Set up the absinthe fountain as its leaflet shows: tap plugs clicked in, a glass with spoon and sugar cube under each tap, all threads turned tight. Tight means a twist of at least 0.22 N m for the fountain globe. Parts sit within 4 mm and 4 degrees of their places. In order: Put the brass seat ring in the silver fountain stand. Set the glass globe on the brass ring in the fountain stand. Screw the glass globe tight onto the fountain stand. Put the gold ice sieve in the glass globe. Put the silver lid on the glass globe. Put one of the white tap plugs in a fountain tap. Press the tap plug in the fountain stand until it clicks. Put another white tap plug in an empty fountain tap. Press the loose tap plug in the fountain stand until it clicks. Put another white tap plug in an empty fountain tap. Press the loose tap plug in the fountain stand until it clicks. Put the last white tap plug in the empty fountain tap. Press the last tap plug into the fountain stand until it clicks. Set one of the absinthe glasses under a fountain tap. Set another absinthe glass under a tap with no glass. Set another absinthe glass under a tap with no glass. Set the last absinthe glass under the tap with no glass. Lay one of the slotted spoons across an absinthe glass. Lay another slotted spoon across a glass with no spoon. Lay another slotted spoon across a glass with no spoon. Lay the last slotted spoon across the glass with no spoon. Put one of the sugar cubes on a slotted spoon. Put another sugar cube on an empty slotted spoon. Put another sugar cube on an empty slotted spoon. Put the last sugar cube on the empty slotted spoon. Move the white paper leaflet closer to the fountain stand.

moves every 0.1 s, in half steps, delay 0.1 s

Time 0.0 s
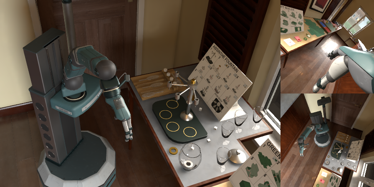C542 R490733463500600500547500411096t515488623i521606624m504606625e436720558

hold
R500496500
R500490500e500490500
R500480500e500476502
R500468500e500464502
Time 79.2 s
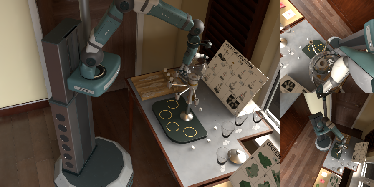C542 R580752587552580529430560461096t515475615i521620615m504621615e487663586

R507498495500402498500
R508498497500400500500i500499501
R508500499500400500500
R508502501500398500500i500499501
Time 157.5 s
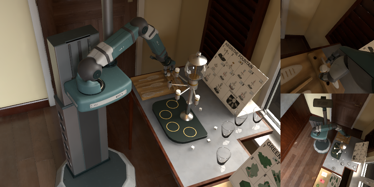C542 R558835677500600500570500572025t515519624i515575626m506543574e503712616

R500504500
R500502498
hold
hold
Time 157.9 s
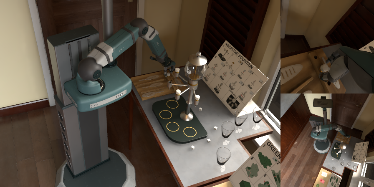C542 R558837677500600500570500572025t515519624i515575626m506543574e504713616

hold
Rt500504500i500493499
hold
Rt500504500i500494500
Rt500504500i500496500
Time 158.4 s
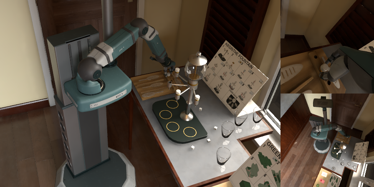C542 R558837677500600500570500572019t515522624i515570625m506543574e504713616

Ri500496500
Rt500504500i500495500
Rt500504500i500495500
Rt500504500i500495500
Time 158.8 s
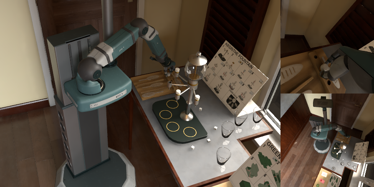C542 R558837677500600500570500572013t515526624i515565626m506543574e504713616

Rt499500500i500499500
Rt500504499i501495498m500500499
Rt501509498i502490497m500500497
Rt501513496i502487496
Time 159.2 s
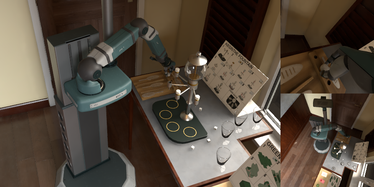C542 R558837677500600500570500572011t515527624i516563625m506543574e504713616

R498488500m500500497
R498470500t501513496m500500497
R499454496t501513497m500500497
R499446490m500500497
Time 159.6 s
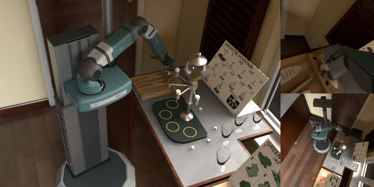C542 R558832677500600500570500572010t515528624i516562625m506544570e503711615

R494440475500502500500m500500497
R489434455498504500500
R484426432498506500500m500500497
R479420412498508500500
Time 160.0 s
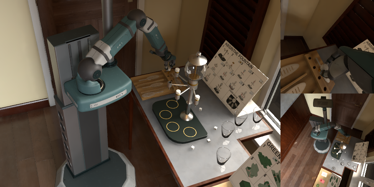C542 R556819670501600500571500570010t515529624i516563625m506544567e501698611

R479418400498508500500m500500497
R478418394496510501500
R480418392496512501500
R480418394498512500500m500501499
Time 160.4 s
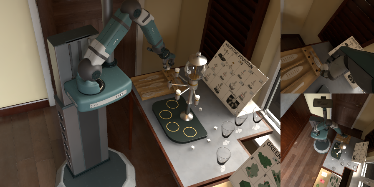C542 R552801648501600499576500565010t515529624i516563625m506544564e494678597

R482414395498514500500
R486412395496516503500
R488412395496518503500
R490414392498520500500
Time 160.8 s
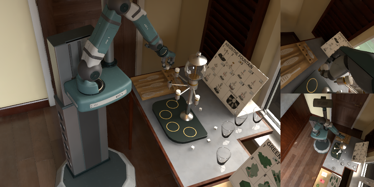C542 R548782626501600498583500556010t515529624i516563625m506545563e481663580

R492424394500522500500
R497438399500524502500
R504458408500522502500
R508478418500522502500
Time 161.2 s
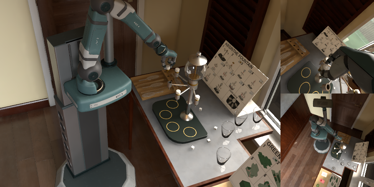C542 R546767605501600499591500541010t515529624i516563625m506545563e464654565

R509496428500520502500
R511510438500518500500
R509514454500514500500
hold
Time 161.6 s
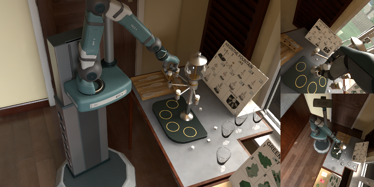C542 R548767591500600500596500528010t515529624i516563625m506545563e460653561

R503500491
hold
hold
R500500498t502512496
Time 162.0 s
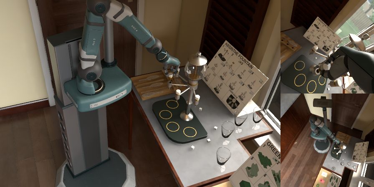C542 R549767589500600500596500527010t515529624i516563625m506545563e461654561

R500502498
R500508498502502498500
R502516498
R502522498
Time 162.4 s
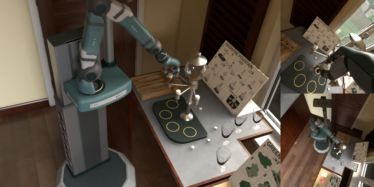C542 R549769589501600501597499526010t516529624i516563625m506545563e461654561

R500524498
R500522498
R500516500502502498500
R500512500
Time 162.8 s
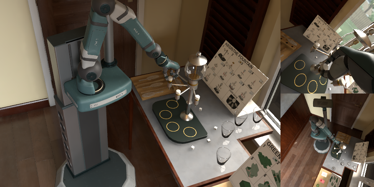C542 R549774589501600501597499526010t516529624i516563625m506545563e466655562

R500508500500500500500
hold
R500502500
hold
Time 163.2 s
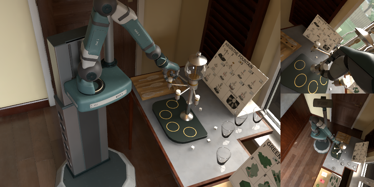C542 R549775589501600501597499525010t516529624i516563625m506545563e467655563

hold
Rt501509498i501491497
Rt500503499i500497499
Rt500499500i500501500
Rt500497500i500503500
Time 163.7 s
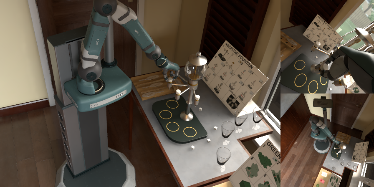C542 R549775589501600501597499525011t516528624i516563625m506545563e467655563

Rt500495500i500505500
Rt500493500i500508500m500499505
Rt500496500i500506500m500498507
Rt499498500m500499509
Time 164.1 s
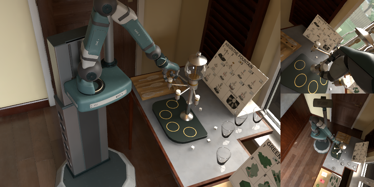C542 R549775589501600501597499525018t516523624i515568625m506544564e467655563

R500498500t499500501m500500506
R500492500m500501504
R498486500
R496480499
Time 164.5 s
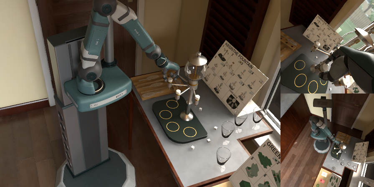C542 R549775589501600501597498525021t515521624i516572625m506543573e467655563

R493478497m500500501
R485484496
R477490495
R475498496
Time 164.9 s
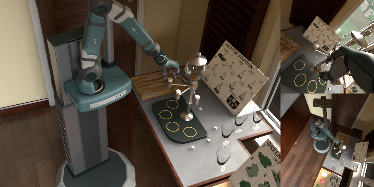C542 R547771588501600501597498525021t515521625i516572625m506544574e462654561

R479502495
R485508496
R494512499
R498516500
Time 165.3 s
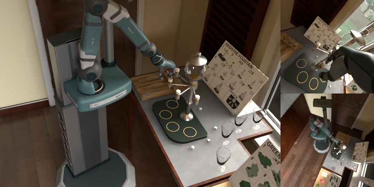C542 R543771587501600501597498525021t515521625i516572625m506544574e458653560

R498522500
R498530500i499501501
R498534498
R496534499i500503502
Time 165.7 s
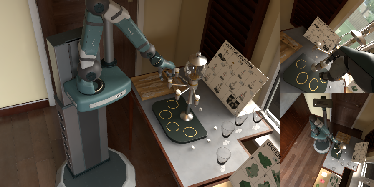C542 R543772588504600502597496525020t515521625i515569624m506544574e460653561

Ri500505502
Ri500506503
Ri500507503
R493532497i500508503
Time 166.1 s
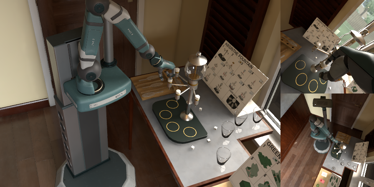C542 R544772588506600503597494525020t515521625i515568624m506544574e460653561

R495522497
R496506499i500509502
R498484498
R502464500
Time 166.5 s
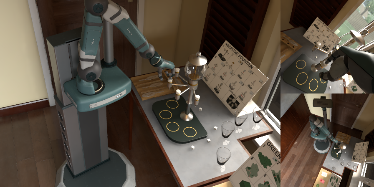C542 R543772588504600502597496525021t515521625i515571626m506544574e459653561

R502452500i500499499
R498458498i500496499
R500476500i500495499
hold
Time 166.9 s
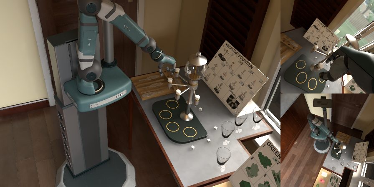C542 R543763587502600501597498525023t515521625i515575626m506544574e451652559

hold
hold
hold
Rt500497500i500505500m499500504
Rt500487501i501516501m499504521
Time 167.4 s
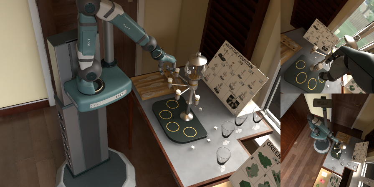C542 R543762588501600501597498525022t515521625i515572626m506544574e451652558

Rt500475501i504523501m498525543
Rt500472498i507527498m498549545
Rt500479497m500557528
Ri505510498m502540509
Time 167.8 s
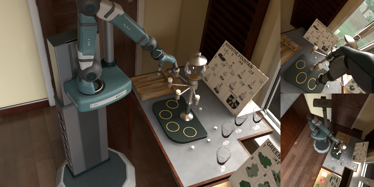C542 R543762588501600501597499525067t515498626i519596627m504565617e451652558

Rm502520500
hold
R500498498t500505501i500493501m501496499
R496492486504510499500t500509501i500492501m501490500
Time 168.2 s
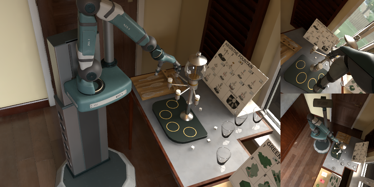C542 R543762588501600501597499525096t515488623i524606624m506606625e451652558

R496484472510520499500i500493501m500495500
R501484455514530500500t500503500i500498500
R511490442516540502500t500508501i500495501m500496500
R526502429520548501500t500501500i500498500m500497500
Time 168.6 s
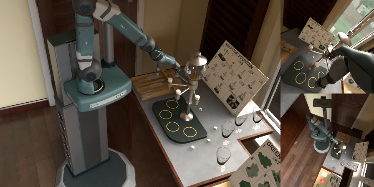C542 R542760582502600508599497511086t515497624i524597626m506599625e447652557

R538514417522554501500t500507501i500497500m500496500
R550528403524558500500t500497499i500501499m500499500
R563538395526562500500m500501500
R571550394526560498500m500501500
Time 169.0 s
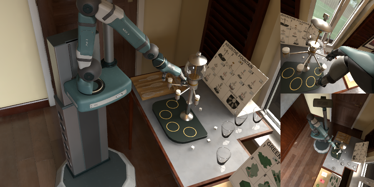C542 R551762567507597523596500472078t515502625i524594626m506595625e453652557

R573558396525556494500t500498500
R574564404525552488500
R578570413524548482500
R579578423523542476500
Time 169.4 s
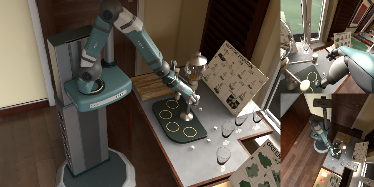C542 R568774548523590537576507435084t515497624i524596625m506596625e476658553

R581586433522540470500
R581592449523534464500
R581596461522530458500
R581602476523524450500
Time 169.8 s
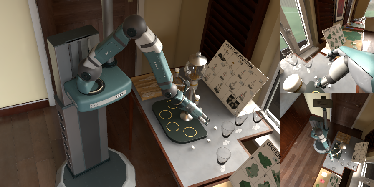C542 R587791535551576541556508417084t515497624i524596625m506596625e501673545

R577606490522518444500
R569602504522512442500
R560590511520506444500
R545574513515502455500
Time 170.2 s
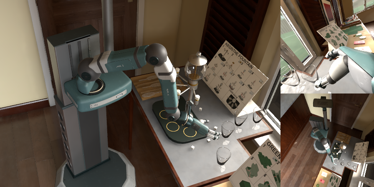C542 R605812533579543543546504411084t515497624i524596625m506596625e524706541

R530554514511500466500
R515530508505500479500
hold
hold
